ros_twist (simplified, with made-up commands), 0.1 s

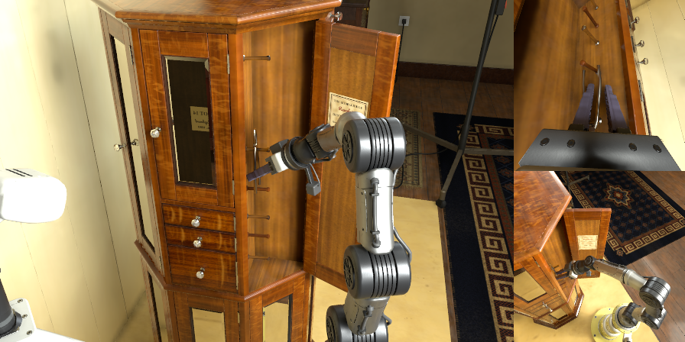R 439 -64 1086, 73 22 -64, -20 97 10, 20. Camera -443 463 1725, 73 -44 -52, -52 -85 -1

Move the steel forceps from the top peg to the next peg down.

twist: {linear: {x: 0.006, y: 0.002, z: 0.002}, angular: {x: 0.00, y: 0.00, z: 0.00}}
gripper: {position: 0.025}
